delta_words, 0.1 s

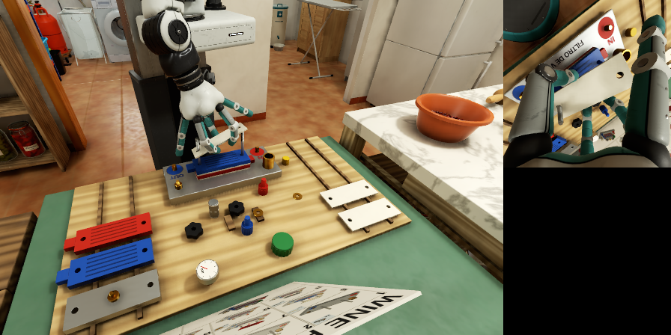R -69 350 537, 34 94 2, 41 -13 -90, 54, tips 0 -35 146, 104 -34 137, 20 29 145, -20 28 146, -102 -33 138. Base. Camera 481, 2 63 78, 100 -3 0

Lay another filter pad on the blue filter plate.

R up 4 cw 1 tipleft 1 close 15t500508497i496501503m499495499r503495498l504502503 B500500500
